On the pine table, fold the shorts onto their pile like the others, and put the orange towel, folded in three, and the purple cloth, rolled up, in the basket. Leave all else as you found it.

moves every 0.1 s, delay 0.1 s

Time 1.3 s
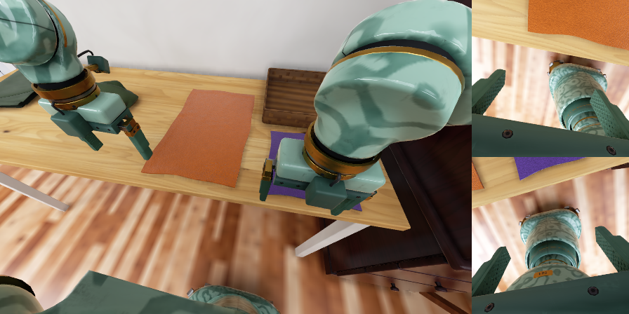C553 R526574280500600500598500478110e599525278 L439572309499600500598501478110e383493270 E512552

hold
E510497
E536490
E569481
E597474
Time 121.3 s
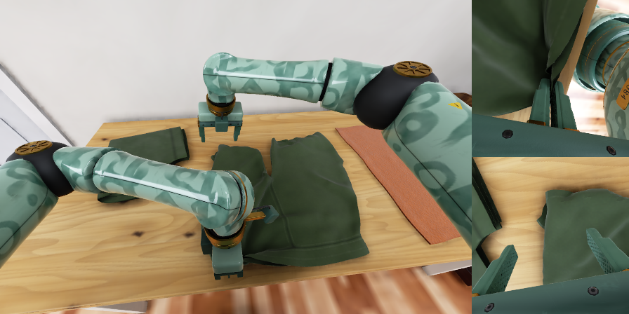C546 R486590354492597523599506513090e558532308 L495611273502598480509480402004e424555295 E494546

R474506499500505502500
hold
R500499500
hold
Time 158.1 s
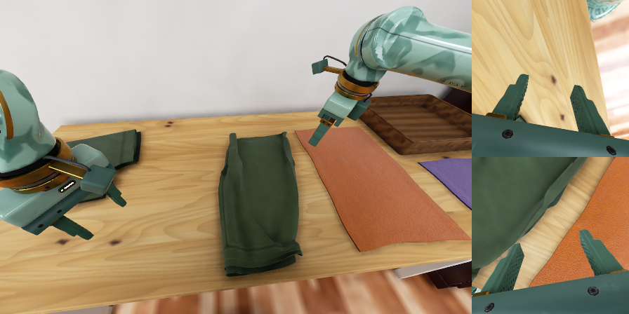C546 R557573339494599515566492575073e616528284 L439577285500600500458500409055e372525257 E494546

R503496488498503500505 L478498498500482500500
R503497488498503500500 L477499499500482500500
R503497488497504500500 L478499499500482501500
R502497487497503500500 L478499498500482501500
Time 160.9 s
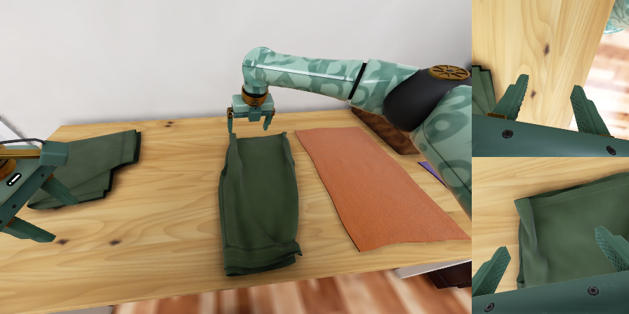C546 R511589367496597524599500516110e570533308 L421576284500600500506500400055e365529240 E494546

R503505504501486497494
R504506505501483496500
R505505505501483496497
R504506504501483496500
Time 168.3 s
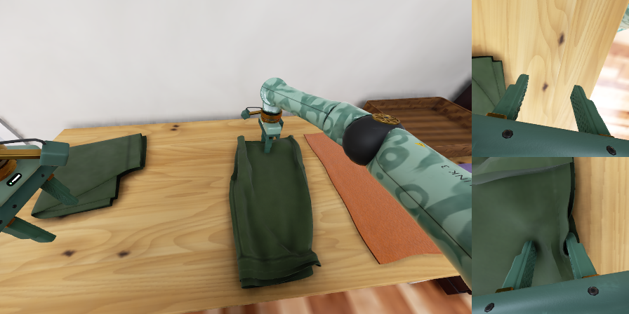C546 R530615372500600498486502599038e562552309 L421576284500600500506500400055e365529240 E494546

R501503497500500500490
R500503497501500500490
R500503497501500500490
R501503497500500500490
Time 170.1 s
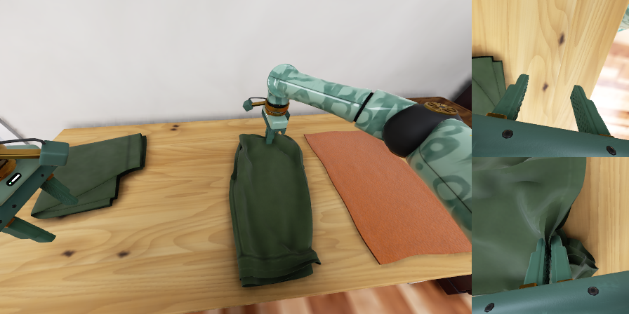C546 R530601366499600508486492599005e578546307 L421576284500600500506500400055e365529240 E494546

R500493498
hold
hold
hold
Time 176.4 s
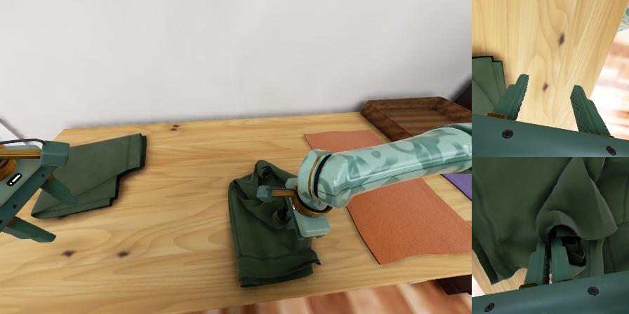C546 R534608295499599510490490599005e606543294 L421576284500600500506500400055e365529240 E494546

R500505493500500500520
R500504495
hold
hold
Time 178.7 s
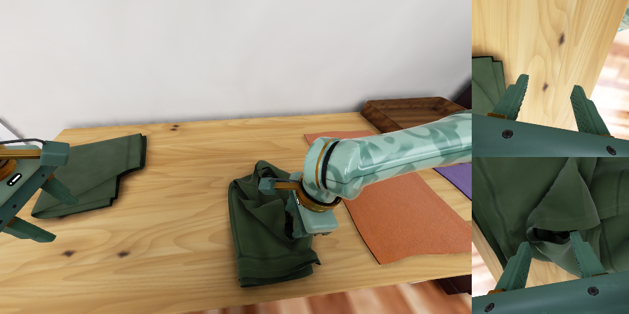C546 R534600293499600507493493599050e607537293 L421576284500600500506500400055e365529240 E494546

R509476514499506501500
R518478527500510502515
R524480533501512502500
R524479535501513502515
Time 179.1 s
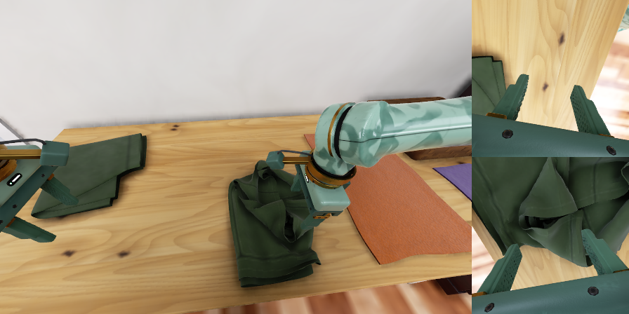C546 R538590299498600506501494600080e611531289 L421576284500600500506500400055e365529240 E494546

R523479534501513502500
R523479534502512501515
R524479534502512501500
R522480531501512501500
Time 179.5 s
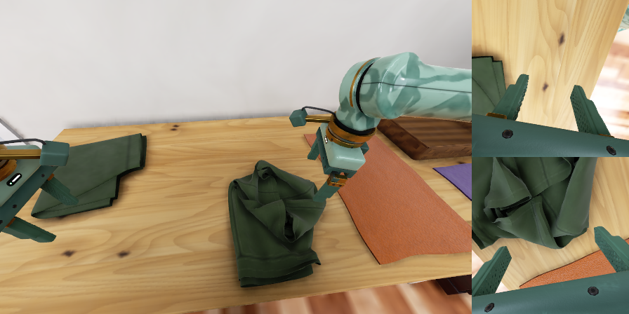C546 R548581313497600508520493598110e617529282 L421576284500600500506500400055e365529240 E494546

R514487520501508501500
hold
hold
hold
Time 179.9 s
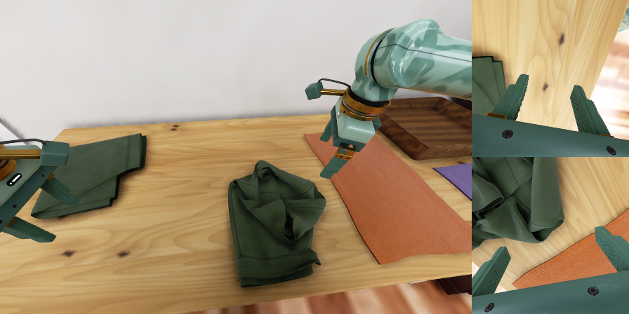C546 R554576322496600509531493595110e619527280 L421576284500600500506500400055e365529240 E494546

hold
R492505504499507500497
R484509508499514500494
R480512510498518500500
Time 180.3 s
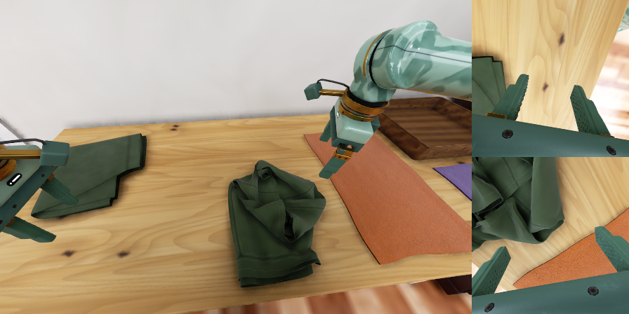C546 R553577323497600509534493594107e618527282 L421576284500600500506500400055e364529240 E494546

R480511509498518500497
R481511509498518501500
R481511509499518501497
R481511509499518501500
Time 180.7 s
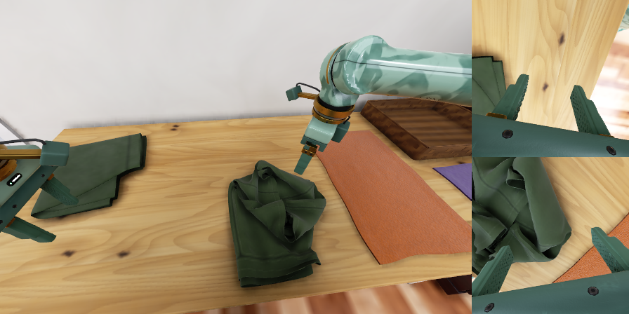C546 R545582327499600507558495582101e610526289 L421576284500600500506500400055e365529240 E494546

R480511509498517501497
R481511509498517500500
R481511509498517500497
R480511509499518501500
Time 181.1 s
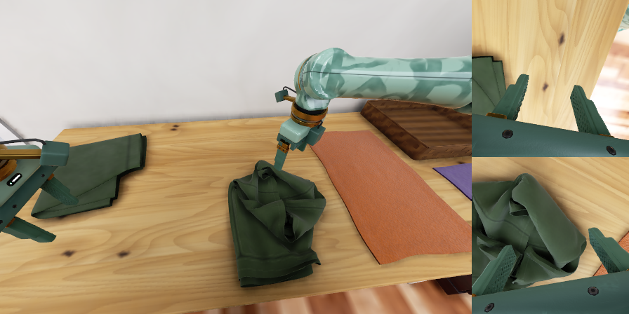C546 R537587331500600504577497564095e601526295 L421576284500600500506500400055e365529240 E494546

R480511509499518501496
R480511509498517500500
R481511509498517500500
R481511509498518501500
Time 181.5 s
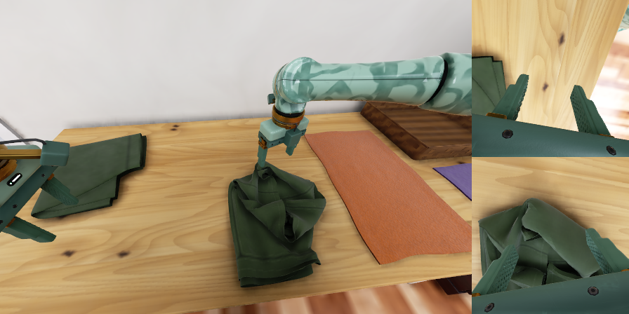C546 R528592335501600502591499542088e592526301 L421576284500600500506500400055e365529240 E494546

R482512509499517501500
R488517505499510500500
R496522501500503500497
R500526500
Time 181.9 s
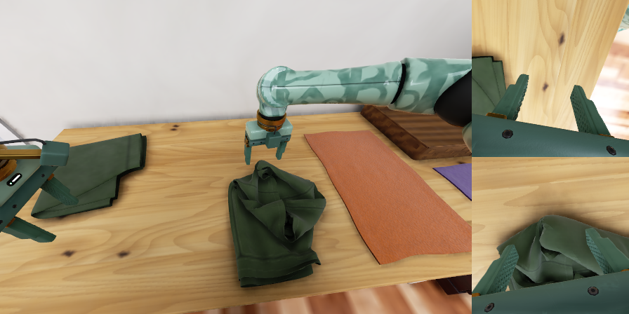C546 R521598339501600500598500521088e584528304 L421576284500600500506500400055e365529240 E494546

R501526500
R500526500
R500524499
R500515499
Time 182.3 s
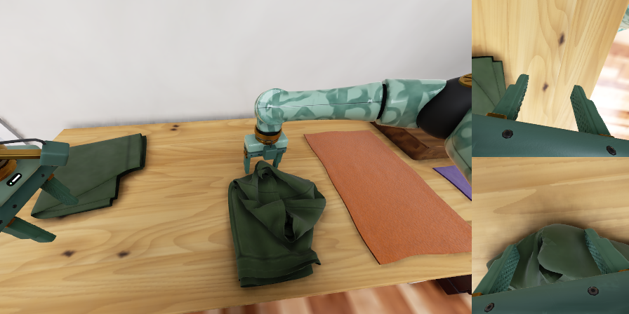C546 R521609339501600500598500521085e583535305 L421576284500600500506500400055e365529240 E494546

hold
hold
R500499499500500500490
R500500500500500500490
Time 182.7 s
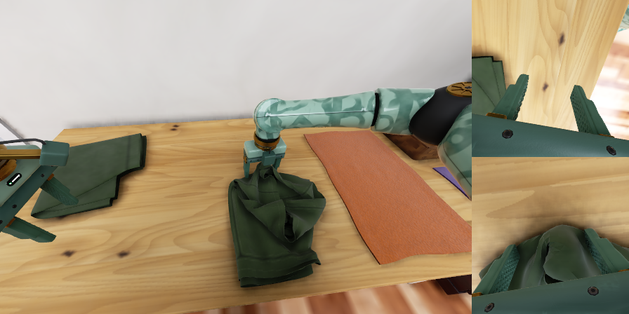C546 R521613339500600500598500521085e583538306 L421576284500600500506500400055e365529240 E494546

R500500500500500500490
R500499499500500500490
R500499499500500500490
R500499500500500500490
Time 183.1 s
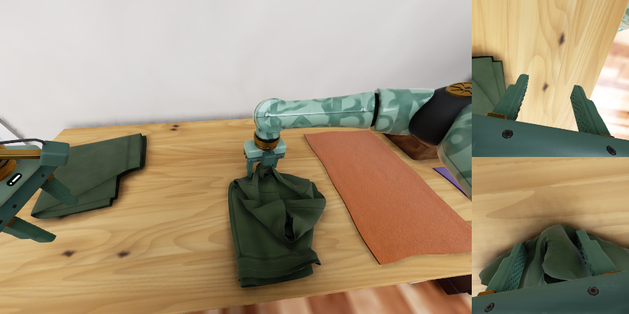C546 R521613339500600500598500521065e583538306 L421576284500600500506500400055e365529240 E494546

R500500500500500500490
hold
R500499499500500500490
R500499499500500500490
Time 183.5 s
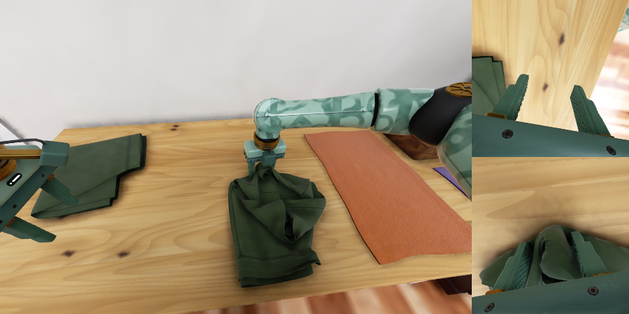C546 R521613339501600500598500521053e582538306 L421576284500600500506500400055e365529240 E494546

R500499500500500501490
R501500500500500501490
R501500500501500500490
R500499499501500500493
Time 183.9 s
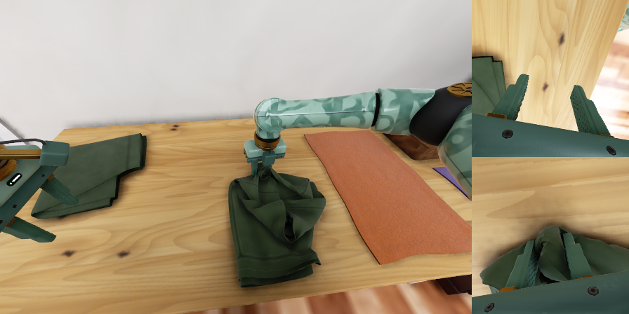C546 R521613339500600500598500521033e583538306 L421576284500600500506500400055e365529240 E494546

R500499499500500500500
hold
hold
hold
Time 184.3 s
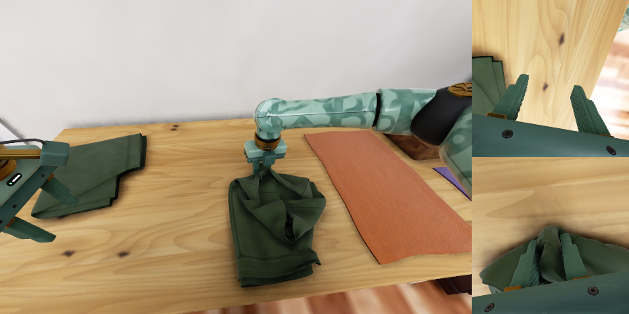C546 R521613339500600500598500521026e583538306 L421576284500600500506500400055e365529240 E494546

R500499500500500500490
R500499500500500500490
R500500500500500500492
R500500499500500500492
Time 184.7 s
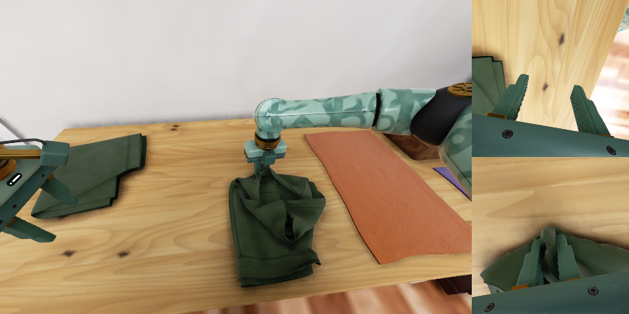C546 R521613339500600500598500521016e583538306 L421576284500600500506500400055e365529240 E494546

R500500499500501500492
hold
R500499500
hold
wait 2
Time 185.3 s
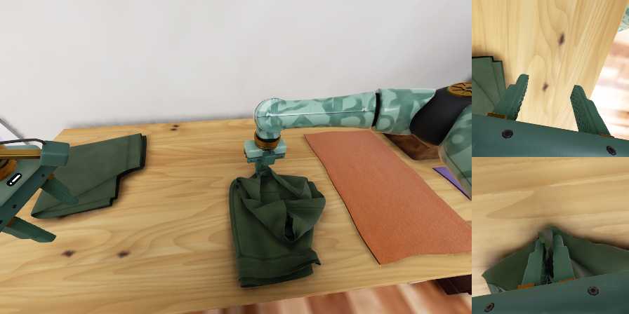C546 R521613339500600500598500520008e583538306 L421576284500600500506500400055e365529240 E494546

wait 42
R502489496502500500500
R504478492503500500500
R505473490503501501500
R504473490503501501495
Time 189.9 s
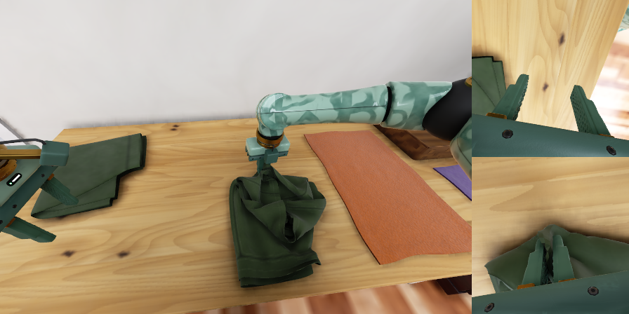C546 R522607337500600503598500520008e585535305 L421576284500600500506500400055e365529240 E494546

R504474491503501500500
R504474491503501500500
R505474491503501501500
R505475490503501501500
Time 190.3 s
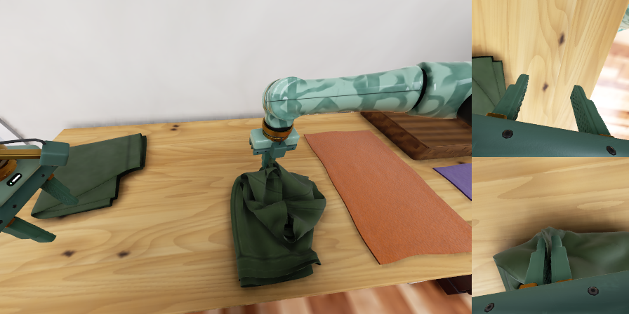C546 R524597333499600508598500518005e590527302 L421576284500600500506499400055e365529240 E494546

R505485484
R505495477500501500500
R506501474
R506502474
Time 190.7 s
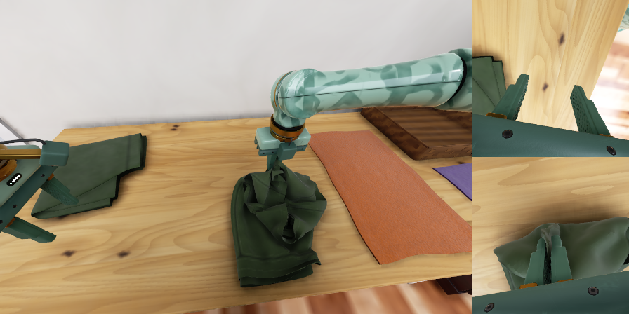C546 R526591326498599510599500517005e594523299 L421576284500600500506499400055e365529240 E494546

R506502474500501500500
R506502474
R506507473498501499500
R506512471496500499500
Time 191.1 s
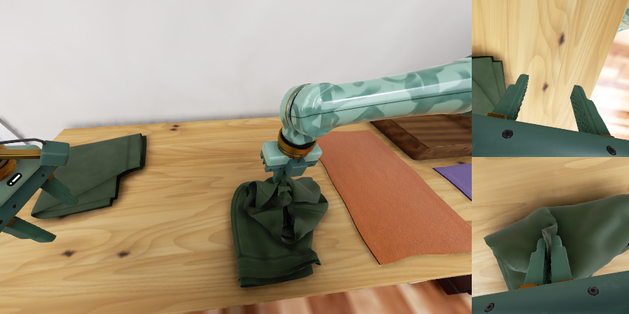C546 R528593315498599510599500516005e599522296 L421576284500600500506500400055e365529240 E494546

R506515470494500499500
R506515470494500499500
R506515470495500499500
R506514472496500499500
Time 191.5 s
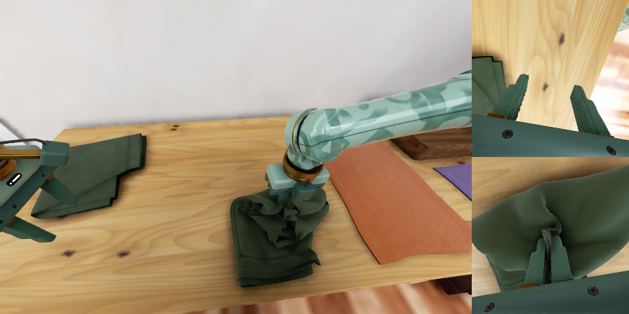C546 R531599303500600503599500516005e600523295 L421576284500600500506500400055e365529240 E494546

R504509482497500500500
hold
R500500499
hold
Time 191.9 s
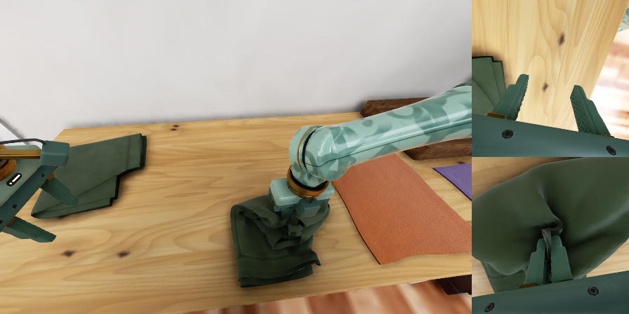C546 R532602297500600500599500516005e601526295 L421576284500600500506500400055e365529240 E494546

hold
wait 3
R498494511501500500500
R495488523502500500500
R494485529502500500500
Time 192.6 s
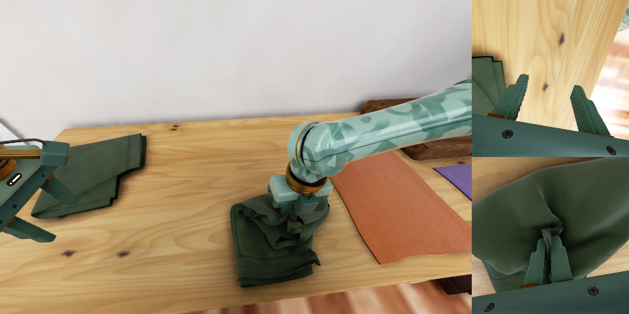C546 R531601300500600501599500516005e601525295 L421576284500600500506500400055e365529240 E494546

R494486529502500500500
R494486529503500501500
R494487530503500501500
R494494531503500501500
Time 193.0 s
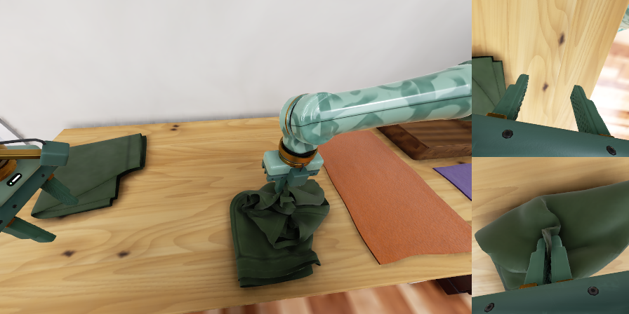C546 R529595313499600504599500516005e599523296 L421576284500600500506500400055e365529240 E494546

R493503532
R493507533503500500500
R493508533503500500500
R494507532503500501500
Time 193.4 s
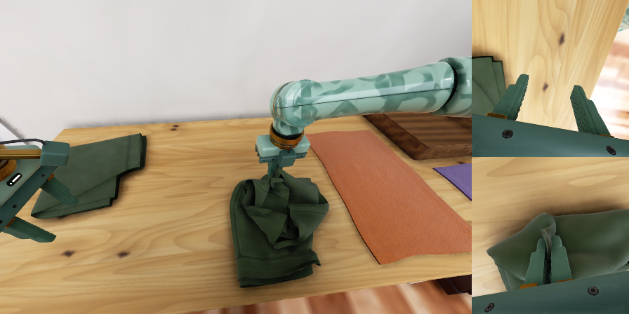C546 R526596326499600507599499516005e594524299 L421576284500600500506500400055e365529240 E494546

R495507529503500501500
R498508512
R501509493
R503509483
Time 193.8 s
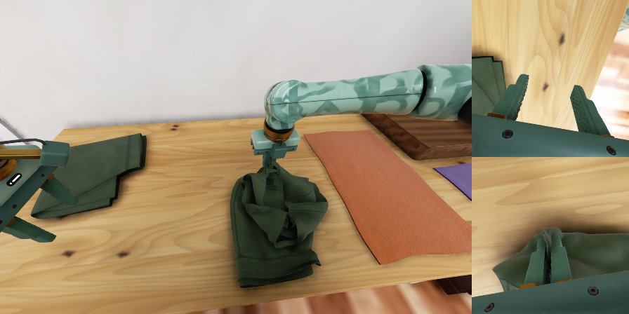C546 R525600335499600509599500516005e591528301 L421576284500600500506500400055e365529240 E494546

R504509481
R504510481
R503509483
R502505489
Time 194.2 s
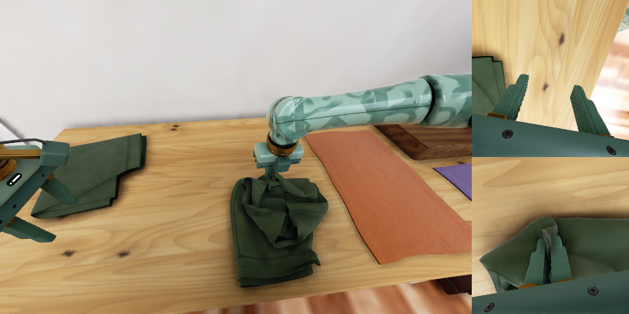C546 R526604327499599510599500516005e594529300 L421576284500600500506500400055e365529240 E494546

hold
R500500499
hold
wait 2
R502501490497500500500
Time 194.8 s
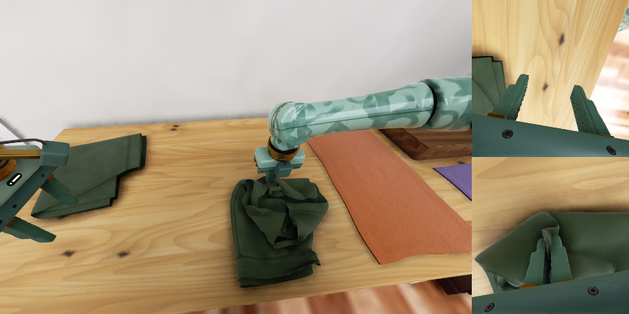C546 R526605325499600510599500516005e594530300 L421576284500600500506500400055e365529240 E494546

R503502482495500499526
R503501485
hold
R500500499499500500497
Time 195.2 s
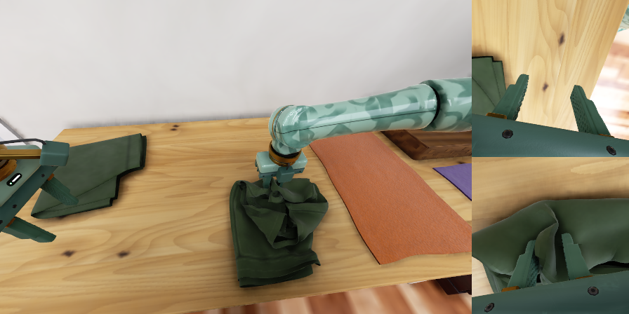C546 R527606321499600506599500516031e595530300 L421576284500600500506500400055e365529240 E494546

hold
hold
R500499499500500500532
hold
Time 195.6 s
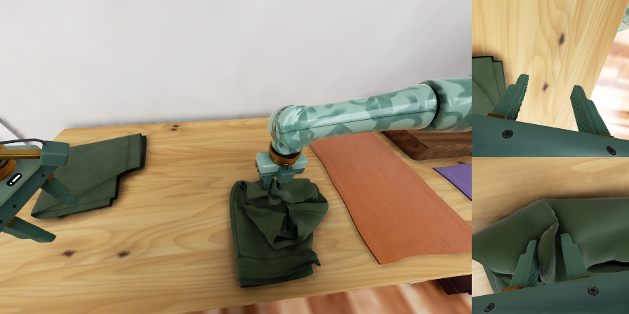C546 R527606321499600505599500516028e595530300 L421576284500600500506500400055e365529240 E494546

hold
hold
hold
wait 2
R501489500500497500500 L513501504
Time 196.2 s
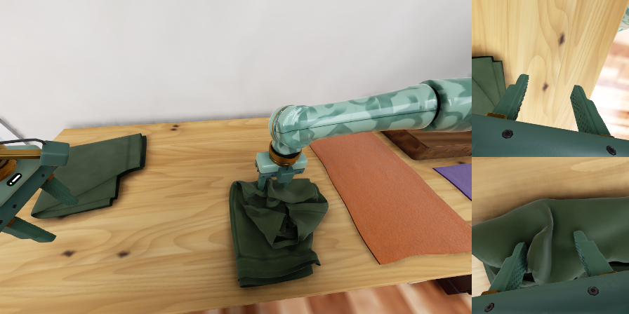C546 R527606320499600505599500516060e595530300 L421576284500600500506500400055e365529240 E494546

R502478500499493500500 L526503508500499500503
R502473500498491499500 L532504510
R502473499497491499500 L532504509500498500500
R501472499498491499500 L530503509
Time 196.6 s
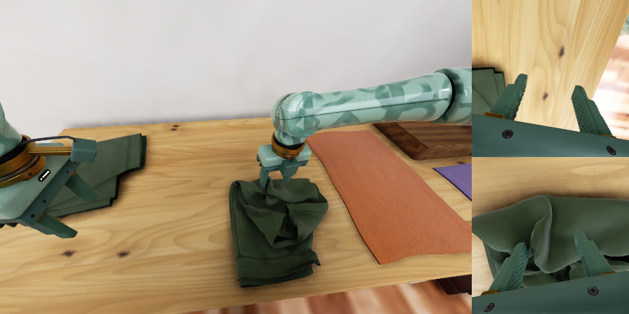C546 R528598321499600503597500524060e596526299 L430577286500600499507499400058e368526250 E494546

R502474500498490500500 L531503510
R506485502498487500500 L530504512500499499500
R511495503499484500500 L528505514
R514500504499483501500 L526506516499500499500
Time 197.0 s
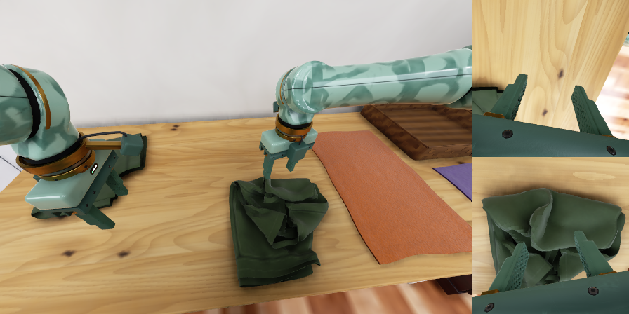C546 R529589321500600500592500539060e597522297 L443579291499600499509499400058e377523263 E494546

R514501503499482501500 L526505516
R514501503499482501500 L527505516499500499500
R514501504499483500500 L526505515499500499500
R514501504499483500500 L526506515
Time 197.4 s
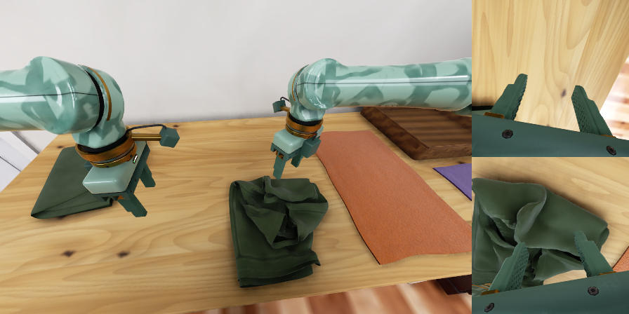C546 R534589322499600498579502561060e602526295 L454581298500600497510497401058e386522275 E494546

R514501503499482501500 L526506516499500500500
R514501503499482501500 L527505516499500500500
R514501504500483501500 L527505516499500499500
R514500504500483501500 L526505515499500499500
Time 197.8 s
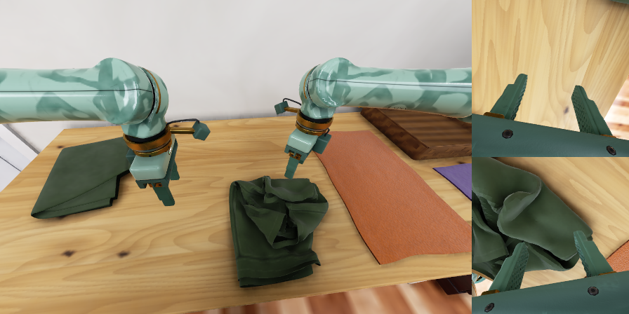C546 R540590324499600495560505580060e606529293 L465584305500600495510495401058e398523284 E494546

R513500503499482500500 L526505515
R514501503499482500500 L526505515499500500500
R514501503499483501500 L526506516
R514501504499483501500 L526505516499500499500
